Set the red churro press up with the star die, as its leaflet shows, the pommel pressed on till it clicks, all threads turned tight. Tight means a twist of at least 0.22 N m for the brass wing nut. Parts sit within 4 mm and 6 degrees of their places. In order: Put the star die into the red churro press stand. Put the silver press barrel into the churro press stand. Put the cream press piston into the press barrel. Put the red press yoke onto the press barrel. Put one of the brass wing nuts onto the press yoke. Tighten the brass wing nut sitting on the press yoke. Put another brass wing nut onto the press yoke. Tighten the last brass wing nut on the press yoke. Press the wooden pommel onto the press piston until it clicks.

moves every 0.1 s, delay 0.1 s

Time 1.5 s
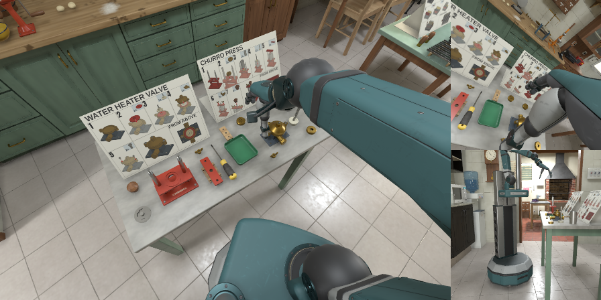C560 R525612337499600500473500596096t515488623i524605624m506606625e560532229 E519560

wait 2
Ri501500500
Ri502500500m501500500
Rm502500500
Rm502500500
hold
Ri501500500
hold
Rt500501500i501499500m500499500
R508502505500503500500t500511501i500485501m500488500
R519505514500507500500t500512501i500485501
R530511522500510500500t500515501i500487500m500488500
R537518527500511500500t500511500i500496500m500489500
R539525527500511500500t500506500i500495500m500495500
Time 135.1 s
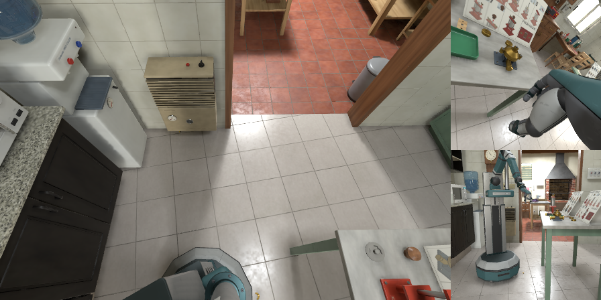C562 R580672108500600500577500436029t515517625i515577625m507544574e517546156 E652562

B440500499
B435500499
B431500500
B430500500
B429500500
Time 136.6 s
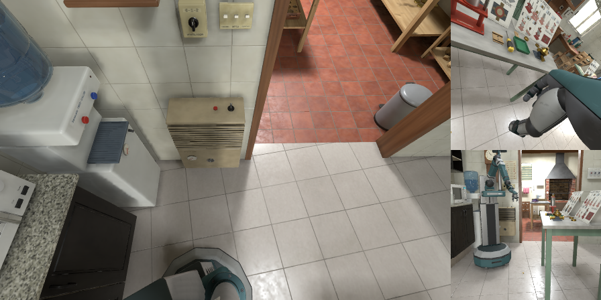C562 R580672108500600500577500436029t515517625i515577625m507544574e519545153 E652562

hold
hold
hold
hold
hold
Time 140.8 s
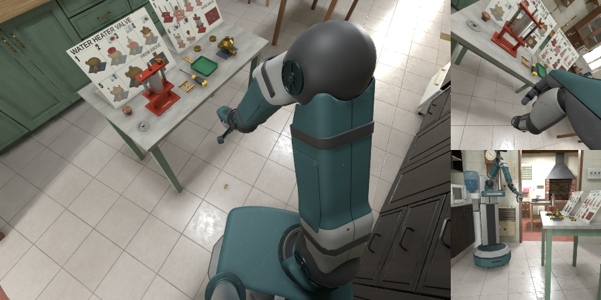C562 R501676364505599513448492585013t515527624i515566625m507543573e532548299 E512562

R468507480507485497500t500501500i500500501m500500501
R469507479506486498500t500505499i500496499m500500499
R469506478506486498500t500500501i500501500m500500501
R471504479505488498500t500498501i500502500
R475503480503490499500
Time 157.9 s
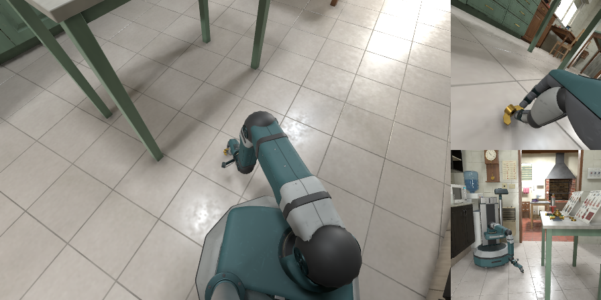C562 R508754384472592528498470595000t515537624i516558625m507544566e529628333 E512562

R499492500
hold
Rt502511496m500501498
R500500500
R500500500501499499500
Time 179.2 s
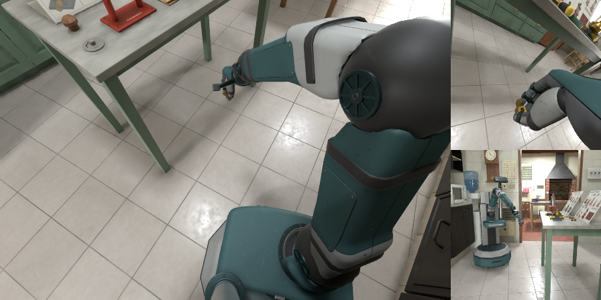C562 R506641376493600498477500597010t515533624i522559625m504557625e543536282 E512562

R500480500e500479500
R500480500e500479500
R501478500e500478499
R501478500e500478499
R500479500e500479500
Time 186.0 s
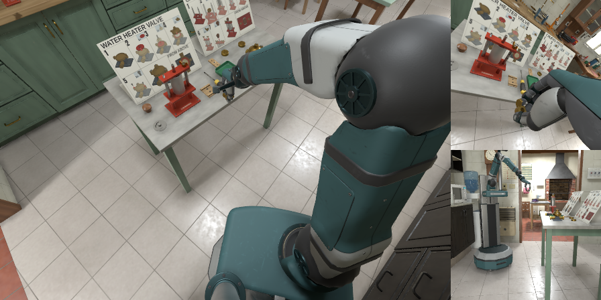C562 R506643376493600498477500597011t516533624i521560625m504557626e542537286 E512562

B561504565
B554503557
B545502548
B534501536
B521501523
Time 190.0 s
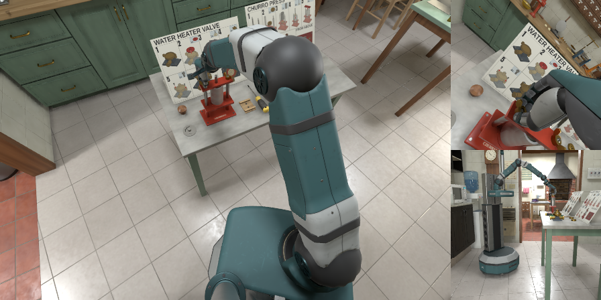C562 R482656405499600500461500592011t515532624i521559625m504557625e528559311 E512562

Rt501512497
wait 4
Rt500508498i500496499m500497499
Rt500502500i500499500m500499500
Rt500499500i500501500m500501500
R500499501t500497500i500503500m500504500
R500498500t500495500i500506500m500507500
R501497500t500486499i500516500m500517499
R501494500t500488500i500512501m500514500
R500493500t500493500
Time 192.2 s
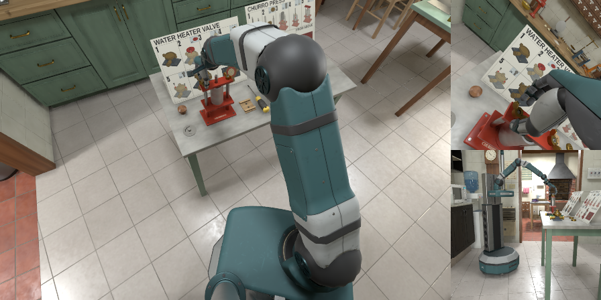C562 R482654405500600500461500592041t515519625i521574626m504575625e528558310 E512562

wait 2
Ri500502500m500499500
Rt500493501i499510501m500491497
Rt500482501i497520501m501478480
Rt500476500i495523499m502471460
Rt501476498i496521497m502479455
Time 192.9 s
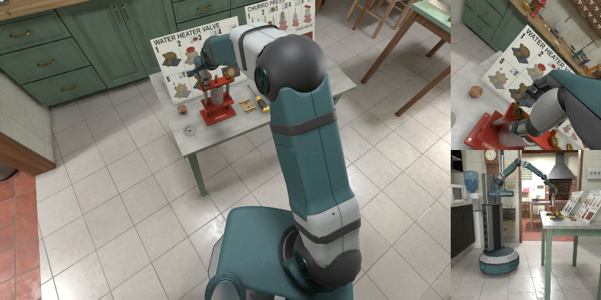C562 R482654405499600500461500592050t515508626i519589627m505558613e528558310 E512562

Rt500484497i497513497m501492471
Rm501498490
Rm500500496
hold
Rt500516502i500489502
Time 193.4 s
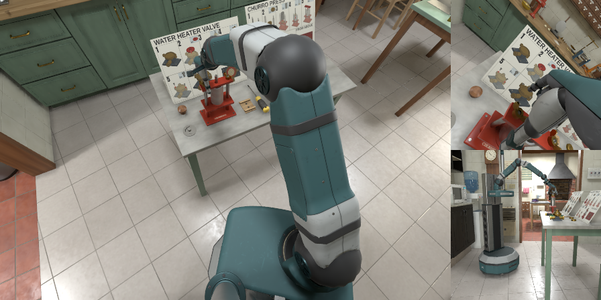C562 R482654405499600500461500592072t515488623i515606624m506543576e528558310 E512562

hold
Rt500515501i500487501
Rt500509500i500489500
Rt500509499i500490499
Rt500504500i500490500
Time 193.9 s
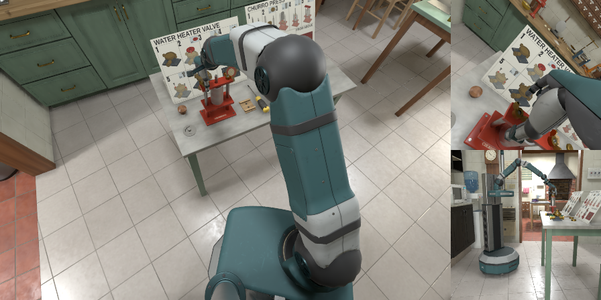C562 R482654405499600500461500592045t515506625i515588626m506544574e528558310 E512562

Rt500504500i500495500
Rt500502500i500497500
Rt501513499i501488499m500500498
Rt500501500i500496500m501500500
Rt501513498i501487498m500500498
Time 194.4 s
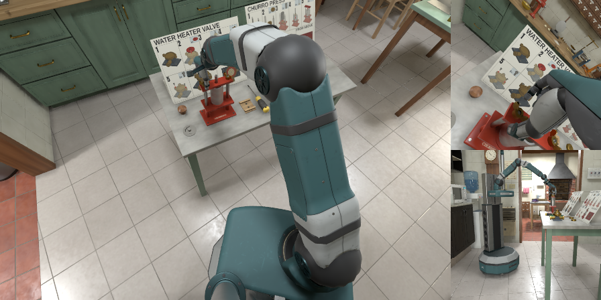C562 R482654405499600500461500592029t516516624i516576625m506544573e528558310 E512562

Rt499496500i499506500m500500501
hold
hold
Rt500497500
hold
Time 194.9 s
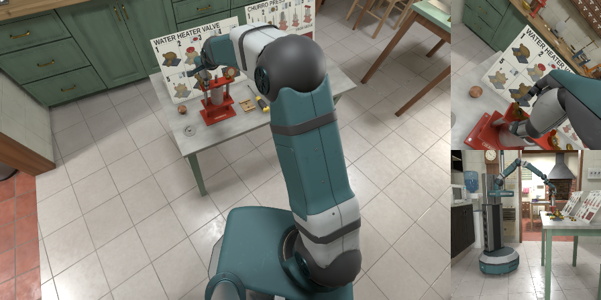C562 R482654405499600500461500592033t515514624i515580625m506544574e528558310 E512562

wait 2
R506502499
R511503497
R514502495501501500500
R514501492
R514501487500501500500
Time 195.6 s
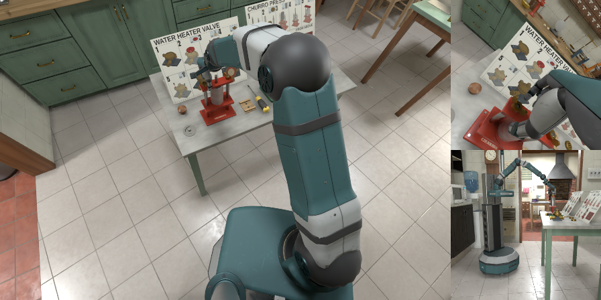C562 R486655404500600501462499592033t515514624i515580625m506544574e530556308 E512562

R513500484
R507500481
R500500480499499500500
R491500483499497500500
R484501488500496500500i501496500
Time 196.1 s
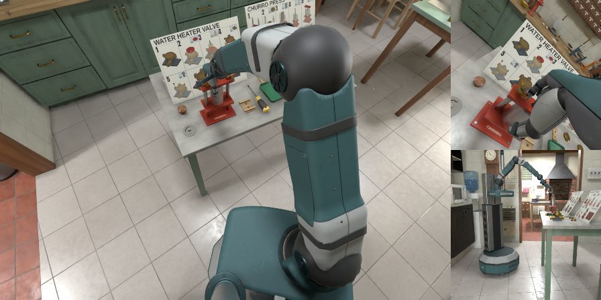C562 R490655395500600501462499592035t515514624i514584625m506544574e532551303 E512562

R480501498500496500500
R479501507i502495501
R484501514i503498501
R491501519
R502501520500502500500i501504500
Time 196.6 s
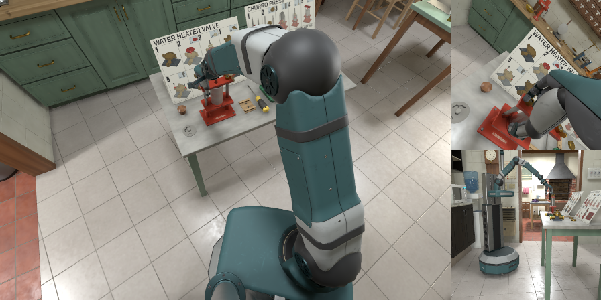C562 R482655397500600500458500591031t515514624i516575625m506544574e528555306 E512562

R512500517500503500500i500505500
R518500507500503500500i499506500
R520499499500503500500i499506500
R518500490i498504500
R513500483
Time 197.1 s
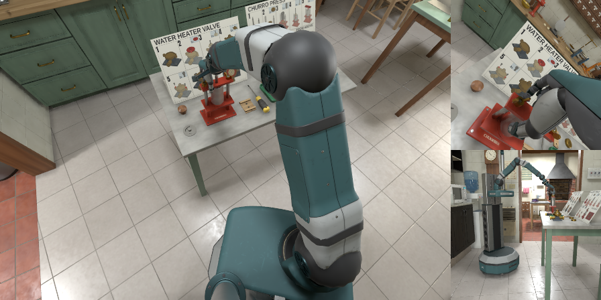C562 R489655401500600500462500593035t515514624i517583626m506544574e531554307 E512562

R504500480500499500500i498498500
R495501481500498500500i499495500
R486500487500497500500i500493500
R480500494499496500500i502492500
R477501504i503493500
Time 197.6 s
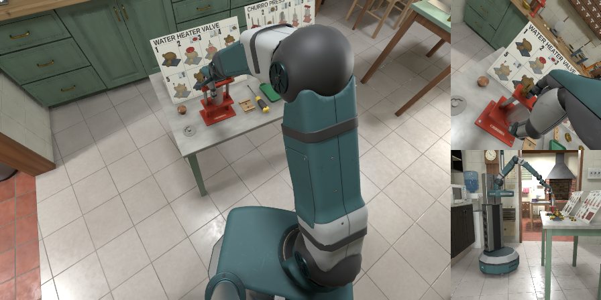C562 R487655393500600501460499592035t515513624i513582625m506544574e530551303 E512562

R480501512500498500500i502497500
R488501518500499500500
R498501521500501500500i501504501
R510501517500503500500i501505501
R518500510500503500500i500506500
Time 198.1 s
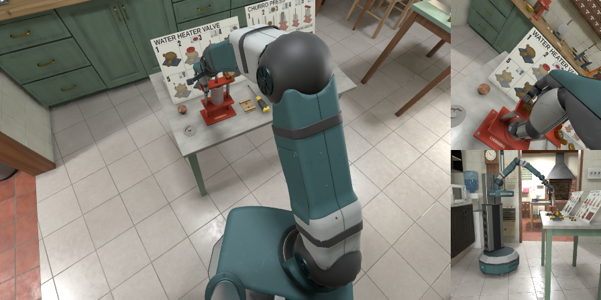C562 R483655401500600500459500591031t515514624i516576625m506544574e529556308 E512562

R520499500500503500500i499506500
R519500492
R515500485500501500500
R507500481i499498500
R496500481500498500500i499496500
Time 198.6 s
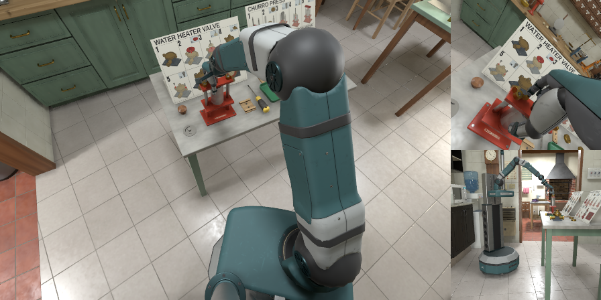C562 R490655398500600500463500593036t515514624i516586626m506544574e532552305 E512562

R487500484500497500500i499494500
R481501492500496500500i500493500
R477501501500496500500i503494500
R480500511
R486501517
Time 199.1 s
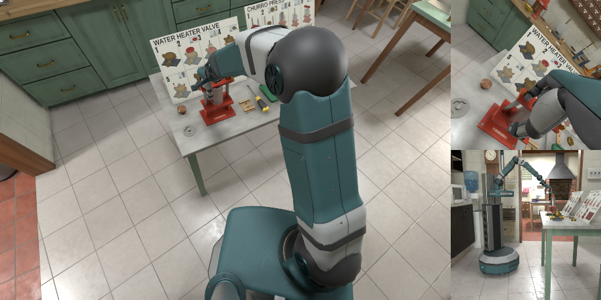C562 R484656395500600501458499591032t515513624i514577625m506544574e529553305 E512562

R496501520500501500500
R507501519500502500500i501504500
R516500513500503500500i500505500
R520499504500503500500i500505500
R520499494500503500500i499505500
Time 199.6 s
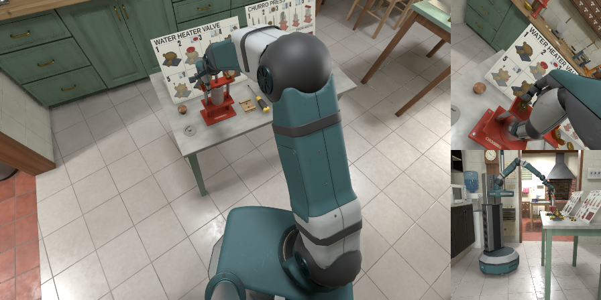C562 R486656402500600500461500592033t515514624i517579625m506544574e530556308 E512562

R516500486
R508500481500500500500i498500500
R499500480500499500500i498497500
R490500484500497500500i499494500
R483501489499496500500i500492500
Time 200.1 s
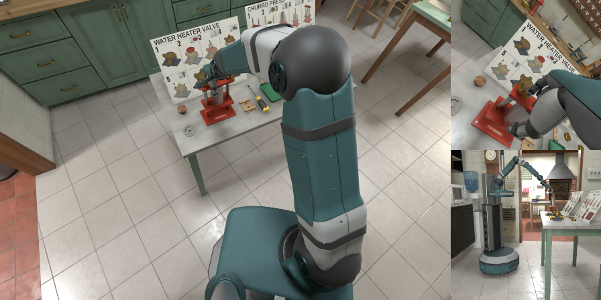C562 R489656395500600501462499592037t515514624i513587625m506544574e531551303 E512562

R478501499499496500500i503492500
R478501508
R484501515i502499501
R492501520500500500500i502503501
R504501520500502500500
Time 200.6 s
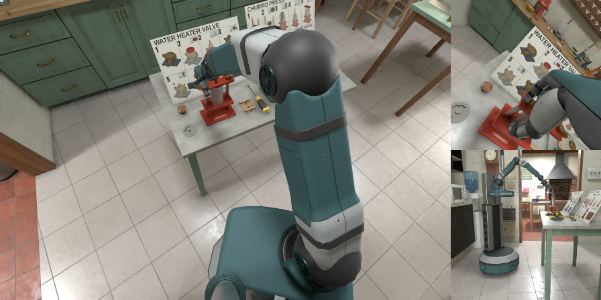C562 R482656398500600500458500591031t515514624i515575625m506544574e528555307 E512562

R514500515500503500500i500505500
R519499505501503500500i499505500
R521500497501503500500i499505500
R517500488500502500500i499503500
R512500483i499500500
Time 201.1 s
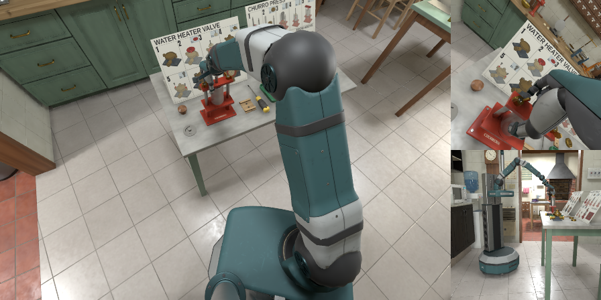C562 R489656401500600501463499593035t515514624i516583626m506544574e531554307 E512562

R507500487i499497500
Ri499495500
Ri499493500
Ri500493500
Ri501493500
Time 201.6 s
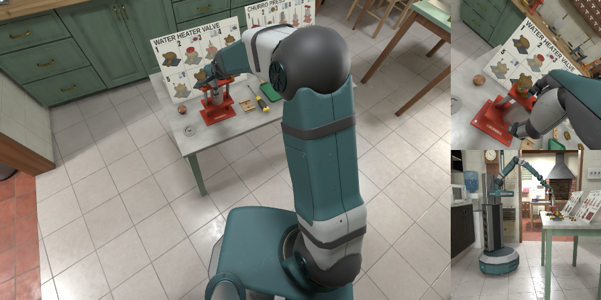C562 R491656397500600500463500593036t515513624i514584625m506544574e532552305 E512562

R498499497i501493500
R497499495500499500500i501493500
R496499494
R496499494500499500500i501493499
R495499495
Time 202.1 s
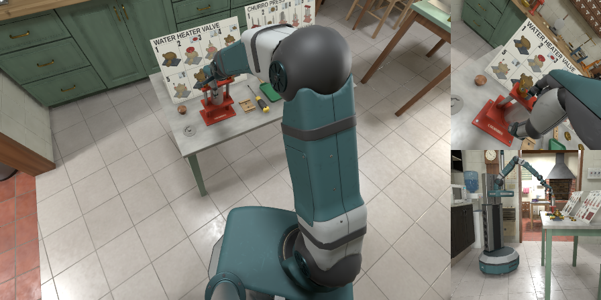C562 R490656396500600500462500593034t515514624i514582626m506544574e532551304 E512562

R493499495500498500500
R492499495i503493500
R491499494500498500500
R490499494i504493500
R488499493500498500500
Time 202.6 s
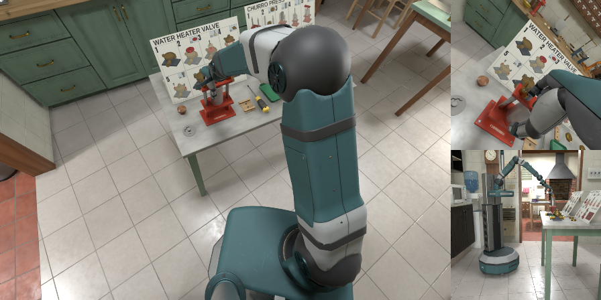C562 R488656394500600500461500592034t515514624i513581625m506544574e531551303 E512562

R487499493500497500500
R487499493i505492500
hold
hold
Ri506492500
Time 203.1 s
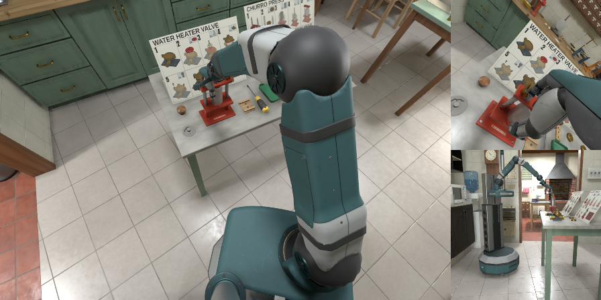C562 R488656394499600499461500592034t515514624i513581625m506544574e530551303 E512562

R489499495
R496499498501499499500i507492500
R503497501501500499500
R504488501500500499500
R502479499
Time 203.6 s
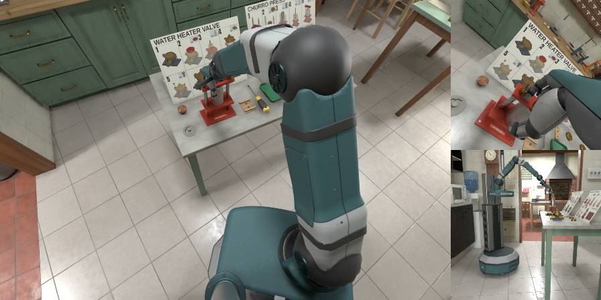C562 R491655395500600500463500593032t515514624i518577625m506544574e532551303 E512562

R500477499i502497500
R500482500i498504500
R500490501500500500500i496506500
Ri496506500
Ri497504500
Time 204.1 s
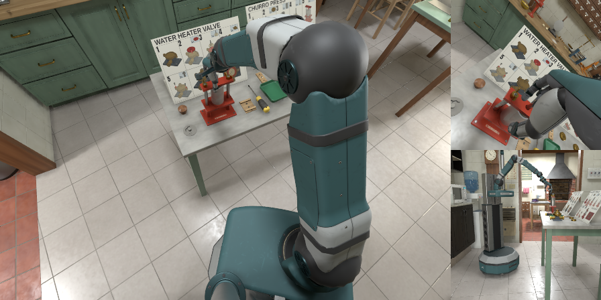C562 R491647395500600500462500593032t515514624i517578625m506544574e534548300 E512562

hold
R499500500
hold
R498500499
hold
R499500500
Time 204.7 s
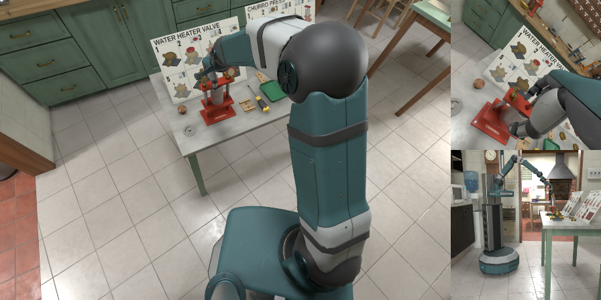C562 R490647395500600500462500593033t515514624i515580625m506544574e533548300 E512562

hold
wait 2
Rt500499501i500501501m500500501
Rt500493501i502508501m499501511
Rt500485501i504515501m499510532
Rt500479499i507521499m499539547
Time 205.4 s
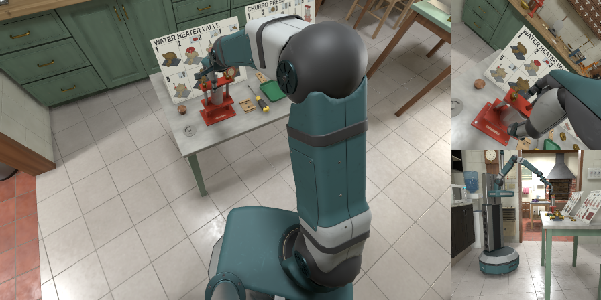C562 R490647395500600500462500593044t515507625i517588626m505544587e533548300 E512562

Rt500481498i506515499m501559539
Rt500488498i505510498m501545520
Rm501527502
Rm501512498
Rm500508499
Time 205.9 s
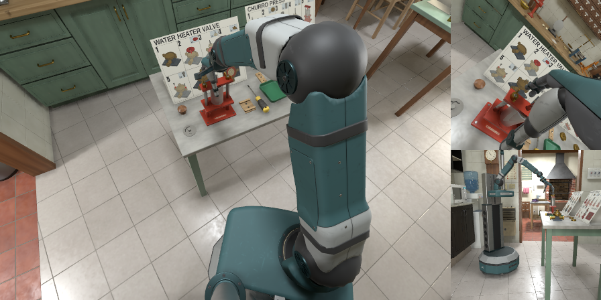C562 R490647395500600500462500593096t515488623i524605624m506602625e533548300 E512562

hold
hold
hold
R494489501501498499500t500516501i500488501m500488500
R486481503502495498500
R476495504503490497500t500514501i500488500m500488500
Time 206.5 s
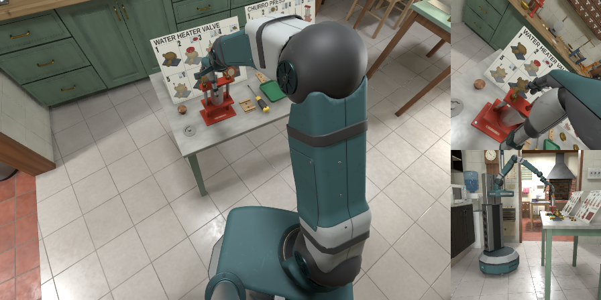C562 R488644396501600501460500592089t515496625i524598626m506600625e533548299 E512562

R470518506505486495500t500505500i500490500m500488500
R469531506507484493500t500505500i500496500m500495500
R473534505508484493500i500495500m500495500
R476534503508484493500i500499500m500499500
R478535503508484493500t500513500i499493500m500493500
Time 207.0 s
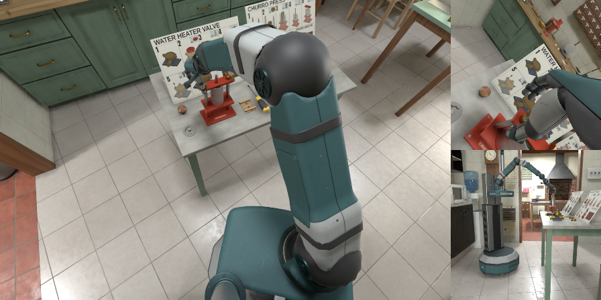C562 R475655399510599512437497578065t515507624i524587626m506588625e524557307 E512562

R478536503509484493500t500505500i500498500m500497500
R479536502509485493500t501514499i500492500m500492499
R478535502509485493500t500494500i500502500m500501500
R478536503509485493500i500502500
R476535503509485493500
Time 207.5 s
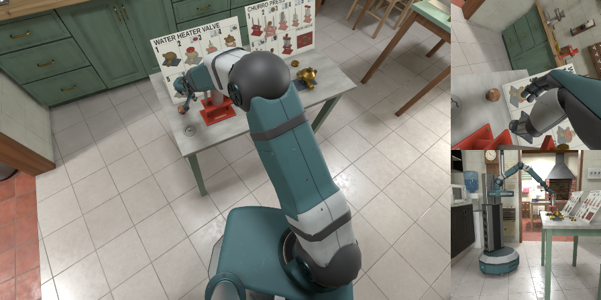C562 R464674401517593532417496556052t516515625i524582626m506582625e515570314 E512562

R475532503508486493500
R475528504507488494500
R475524504506490496500
R479520503504493498500
R485516502503496499500
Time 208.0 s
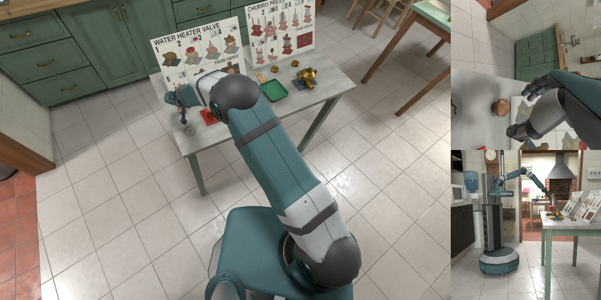C562 R451689404518586547407500536061t515509625i524584626m506585625e507585317 E512562

R492509501
hold
R499500499500500500500
hold
R500501501
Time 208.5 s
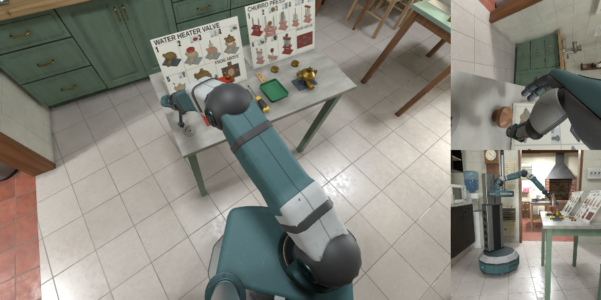C562 R448692405518586549406500534061t515509625i524584626m506585625e506588318 E512562

R502510507500501500500
R504519512500502500500
R505524513500502500500
R504522512500502500500
R504517509
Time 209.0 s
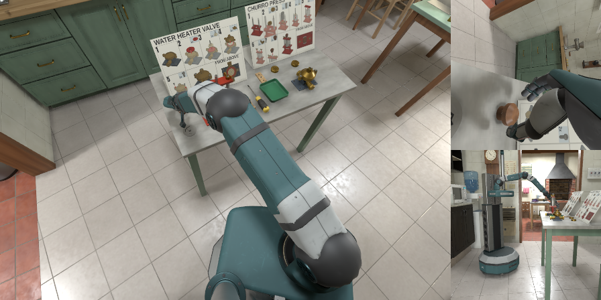C562 R450700409519586548407500536061t515509625i524584626m506585625e506598321 E512562

R503513507500501500500
R502507504
hold
hold
hold
hold
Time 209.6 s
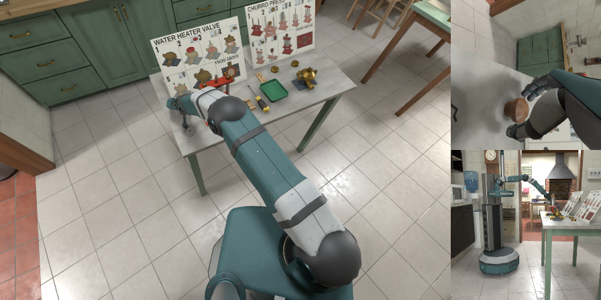C562 R451705412519586548407500537061t515509625i524584626m506585625e506602322 E512562

hold
R501500500
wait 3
Rt500505500i500496500m500495500
hold
Ri500496500m500495500
Rt500504500i500495500m500495500
Rt500504500i500495500m500495500
Rt500504500i500495500m500495500
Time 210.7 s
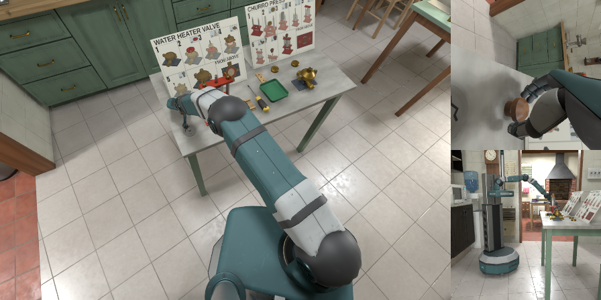C562 R451705412519586548407500537049t515514625i524579626m506578625e507602322 E512562

Rt500504500i500494500m500495500
Rt500504500i500494500m500495500
Rt500504500i500494500m500495500
Rt500500499i500499500m501495500
Rt500506499i500496499m500498499
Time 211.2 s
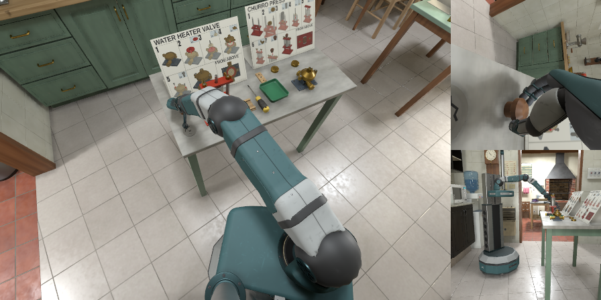C562 R451705412519586548407500537039t515518625i524572626m506571626e507602322 E512562

Rt501517497i499492498m500494498
Rt502527494i499488497m499491496
Rt502528493i498487497m500489496
Rt503528493i498485497m500488496
Ri498485496
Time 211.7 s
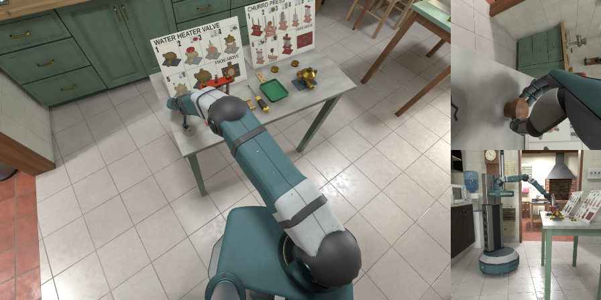C562 R451705412519586548407500537036t515520624i524572626m506570625e507602322 E512562

hold
hold
R500484500
R501467500
R502453500
R503448500
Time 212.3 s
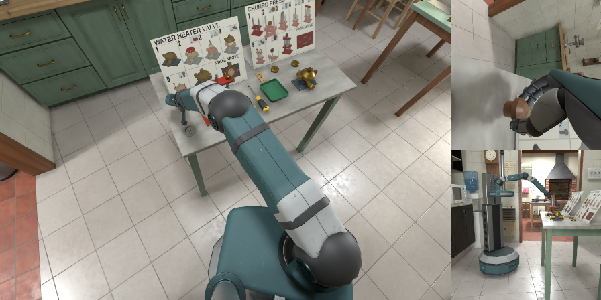C562 R451693412519586548407500537035t515520624i524571626m506569625e508593320 E512562

R503445500500501500500
R504444500
R507445500
R509445500499501500500
R512446500499502500500
